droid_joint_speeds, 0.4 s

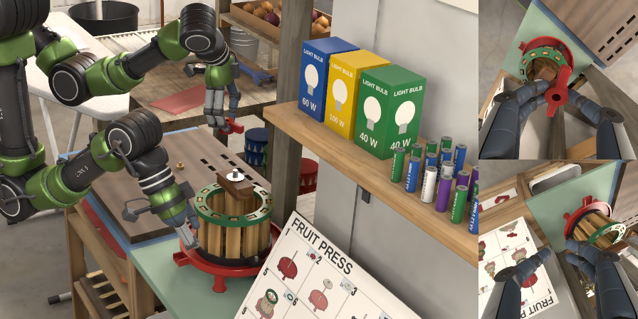R joints 58 -6 137 0 -100 -127, 330 -479 1031, 48 22 -85, 13 94 31, 22, tips 0 -20 145, 12 19 147, -12 19 146. L joints -52 44 81 -43 -110 -109, 516 -231 1122, 8 -11 -99, 80 60 0, 24, tips 0 20 144, 12 -21 146, -12 -21 146. Torso joints 681. Base. Camera -115 -1528 1773, 41 79 -46, 90 -44 3

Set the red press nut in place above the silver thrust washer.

[-0.01, 0.00, 0.01, 0.00, 0.00, 0.00, 0.83, 0.000, 0.000, 0.000, 0.000, 0.000, 0.000, 0.000, 0.000, 0.000, -0.14, 0.22, -0.68, 0.01, 0.12, 0.58, 0.93, 0.000, 0.000, 0.000, 0.000, 0.000, 0.000, 0.000, 0.000, 0.000, 0.000, 0.000, 0.000, 0.000]
